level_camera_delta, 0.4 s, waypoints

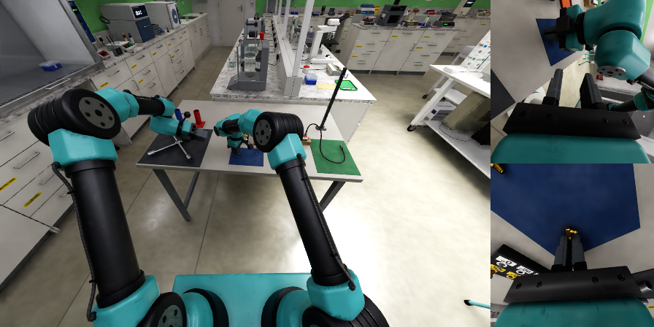R -53 646 689, -3 100 1, -48 0 -88, 5. L -203 498 635, 88 47 12, 47 -79 -38, 32. Camera 1500, 0 74 68, 100 0 0

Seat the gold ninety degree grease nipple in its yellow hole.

R500482499500501500495 L500500500
